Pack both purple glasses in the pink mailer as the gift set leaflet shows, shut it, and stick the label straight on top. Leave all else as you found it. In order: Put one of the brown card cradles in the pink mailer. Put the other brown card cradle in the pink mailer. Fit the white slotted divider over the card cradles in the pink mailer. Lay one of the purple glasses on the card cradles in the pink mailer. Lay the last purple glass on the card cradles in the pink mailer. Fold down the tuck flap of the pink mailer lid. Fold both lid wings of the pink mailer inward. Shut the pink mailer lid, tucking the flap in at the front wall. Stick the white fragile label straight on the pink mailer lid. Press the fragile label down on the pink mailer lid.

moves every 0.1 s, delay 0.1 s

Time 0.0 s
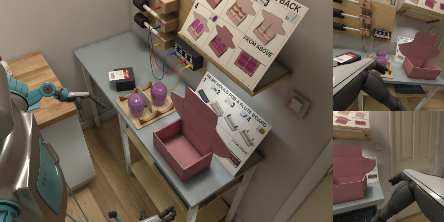C548 R493772368524562575595468496096t515488623i521606624m504606625e402751288 L418760479557562447434497425096t515512623i521394624m504394625e318734441

hold
Lm500502500
Li498500500m500519499
Li496500500m500544485
Li495500500m501556462
Li496500500m502543456
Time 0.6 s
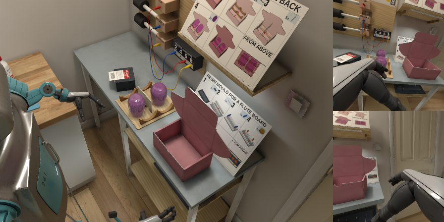C548 R493772368524562575595468496096t515488623i521606624m504606625e402751288 L418760479557562447434497425087t515512623i519395624m504425619e318734441

Lm502520467
hold
Lm501502493
Li500503501m500500495
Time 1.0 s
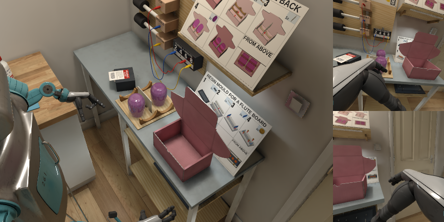C548 R493772368524562575595468496096t515488623i521606624m504606625e402751288 L418760479557562447434497425071t515512623i516395624m506457579e318734441

R501496494498500497500t500506501i500494501m500494500 L507496500502501501500t500494501i500511501
R503490485494499491500t500511501i500489501m500488500 L519489501506503504500t500489501i500516501
R505487477491498487500t500511501i500488501m500488500 L526483504510504506500t500488501i500514500
R506485473490498485500t500512500i500488500m500488500 L527479508513505508500t500487500i500512500
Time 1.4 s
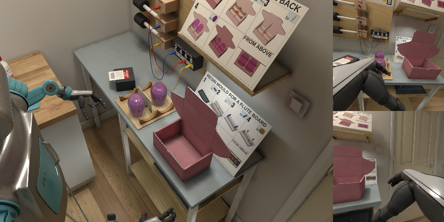C548 R494770365527563573593463497092t515493624i521599626m504601625e401750286 L421758479555565448432498426061t515507624i516405625m506456574e320734444

R506484471490498485500t500512500i500489500m500488500 L523477511514505509500t500487500i500513500
R507482470490498485500t500512500i500489500m500488500 L519475514514506510500t500487500i500513500
R507482470489498485500t500513500i500489500m500488500 L516474515514506510500t500487500i500512500
R507482470489498485500t500512500i500489500m500488500 L513474516514506510500t500489500i500505500
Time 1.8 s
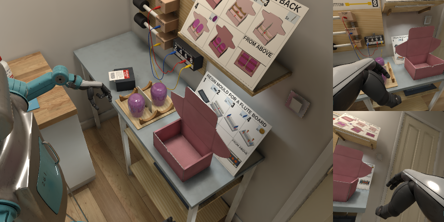C548 R498763350541566563581442509059t515509624i521583626m504584625e401745275 L431748485539583460426503433035t515490624i516423625m506456574e328733462

R507482469489498486500t500510500i500488500m500488500 L510475515512505509500t500490500i500504500
R508481468488498486500t500508500i500494500m500495500 L508478513509505507500t500499500i500504500
R508481467488498486500t500502500i500496500m500496500 L505486509506503504500t501488498i501517497m500500498
R508481467487498487500t500503500 L502494504503501502500t500498500i499502500m500500501
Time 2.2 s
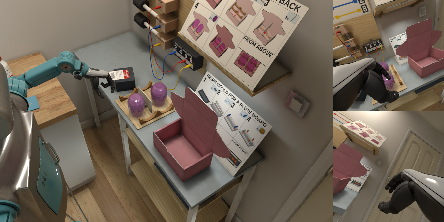C548 R501755337554566552566429522036t515521624i521572626m504572625e402738264 L435738491526592471421504439023t515481624i516429625m506456574e336724479

R507482470489499489500i500496499 Lt500493499i500505499m500500499
R506485476491499491500t501508498i500493498m500496499 Lt499502501i499492502m500500501
R504491485494499494500t500502500i500498500m500499500
Rt500499500i500502501
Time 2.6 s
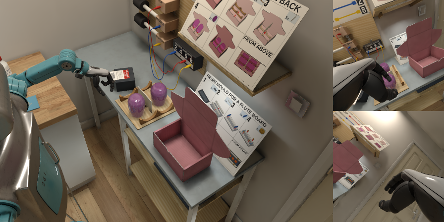C548 R504747325563565544554424535027t516525624i521567624m504569625e402729256 L435738492525593473420504440016t515475624i515433625m506456574e337723481

Ri500504501 Li500498500
R500500500t500498500m500501500
hold
B504502502
B513506508
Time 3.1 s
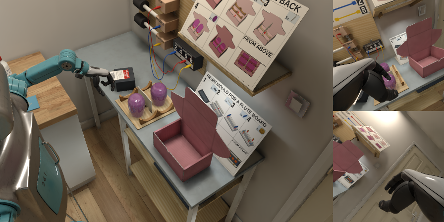C548 R505747324563564543553423536032t515523624i521570625m504570625e403728255 L435738492525593473420504440019t515477625i515430626m506456574e337723481

B526512516
R503501502 B538518524
B547522529
B552524532
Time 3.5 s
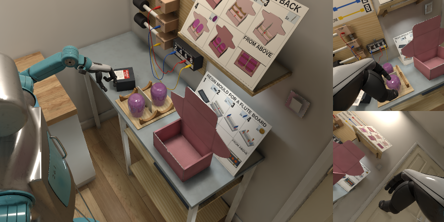C548 R515747337561564546552423538032t515523624i521570625m504570625e416728263 L438737501527593474423504436019t515477625i515430626m506456574e340723487

B554526534
B552525533
B547523530
B540519525
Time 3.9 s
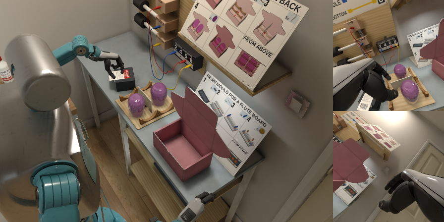C548 R538747368556564552548423543032t515523624i521570625m504570625e446728285 L444738525529593477430504429019t515477625i515430626m506456574e348723500

B529513518
B517507510
hold
hold
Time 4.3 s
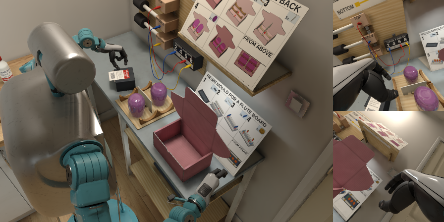C548 R549747388553565555545424546032t515523624i521570625m504570625e463728299 L447738538530593478434504425019t515477625i515430626m506456574e352723507

hold
hold
hold
hold
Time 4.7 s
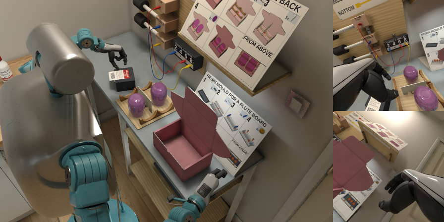C548 R548747387553564555545423546032t515523624i521570625m504570625e462728299 L446738538530593479434504425019t515477625i515430626m506456574e352723507

hold
hold
hold
L509501508503502503500
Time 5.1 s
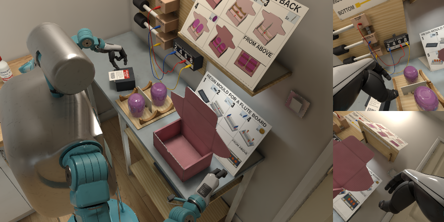C548 R549747387553564555545423546032t515523624i521570625m504570625e463728299 L446738538530593479434504425019t515477625i515430626m506456574e352723507

L517502516506504507500
L520501520509505510500
L518501518511505511500
L516500515511506511500
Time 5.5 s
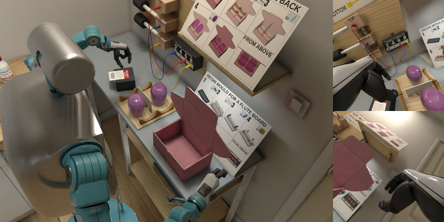C548 R549747387553564555545423546032t515523624i521570625m504570625e463728299 L451739543521597485430504428019t515477625i515430626m506456574e357717517

L514500514511506511500
L514501514511506511500
L514502513511506511500
L512501512510505510500
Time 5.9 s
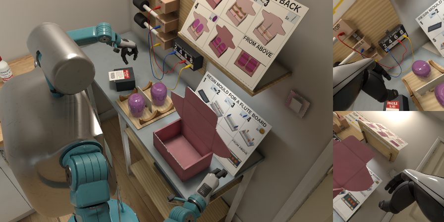C548 R549747387553564555545423546032t515523624i521570625m504570625e463728299 L457739550503600499424502435019t515477625i515430626m506456574e365702528

L508501511508504508500
L505501506504503504500
hold
L501500500
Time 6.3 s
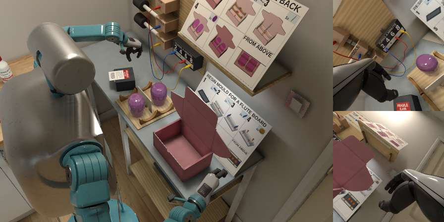C548 R549747387553564555545423546032t515523624i521570625m504570625e463728299 L461739555492599511420500440019t515477625i515430626m506456574e372697533

L501500500500500500500
hold
hold
L500501499
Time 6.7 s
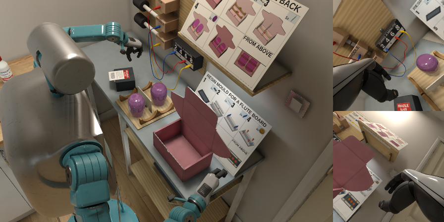C548 R549747387553564555545423546032t515523624i521570625m504570625e463728299 L461739555492599511420500440019t515477625i515430626m506456574e372697533

R500505500e500504500 L500505499e500502501
R500513500e500512500 L500513500e500508501
R500521500e500519501 L500521500e500516502
R501526500e500523502 L500526500e500520501
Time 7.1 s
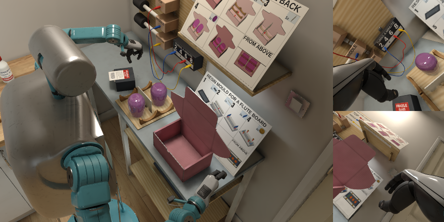C548 R549751387553564555545424546032t515523624i521570625m504570625e463730299 L461743555492599511420500440019t515477625i515430626m506456574e372699533

R500526500e500523502 L500526501e500519501
R500524500e500522501 L500524500e501517502
R500522501e500521500 L500521500e501515502
R500522501e500520500 L500521500500500501500e501515502
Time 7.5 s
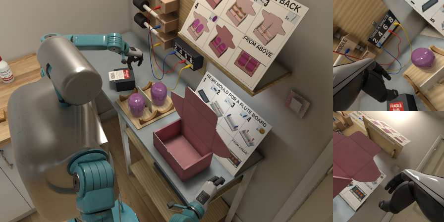C548 R549762387553564555545423546032t515523624i521570625m504570625e462740300 L461754555492599511420500441019t515477625i515430626m506456574e372707533

R500520500e500519500 L500520500e501515502
R500518499e500518499 L500518500500500500500e500519501
R500513499e501517498 L500513500e499525499
Le500521499
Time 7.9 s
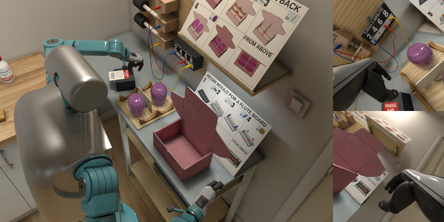C548 R549770387553564555545424546032t515523624i521570625m504570625e462749300 L461762555491599511420500441019t515477625i515430626m506456574e372714534

hold
R499499500 L499499500
hold
hold
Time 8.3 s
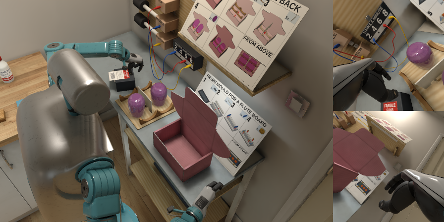C548 R549770387553564555545423546032t515523624i521570625m504570625e462751299 L461763555491599511420500440019t515477625i515430626m506456574e372719534

hold
hold
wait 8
L500513498
L499526497500500499500
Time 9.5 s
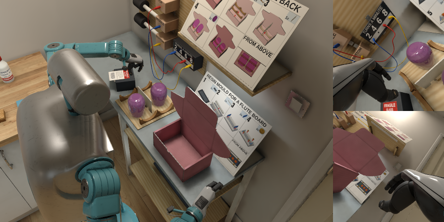C548 R549771387553564555545423546032t515523624i521570625m504570625e462751299 L461763555491599511420500440019t515477625i515430626m506456574e372719534

L498534496
L498536496
L499535498
L500532499
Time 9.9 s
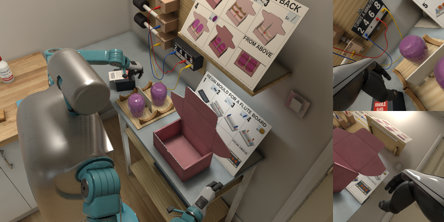C548 R549771387553564555545423546032t515523624i521570625m504570625e462751299 L460774554492599511420500441019t515477625i515430626m506456574e371727531

L501526500
L500522500
L500519500
L500516500
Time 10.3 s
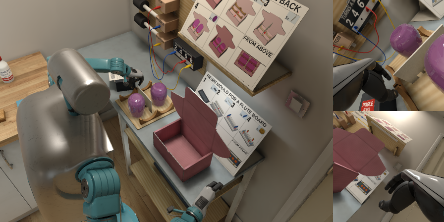C548 R549771387553564555545423546032t515523624i521570625m504570625e462751299 L460788554492599511420500440019t515477625i515430626m506456574e371734528

L500509500
L500503500
hold
Lt500496500i499503500
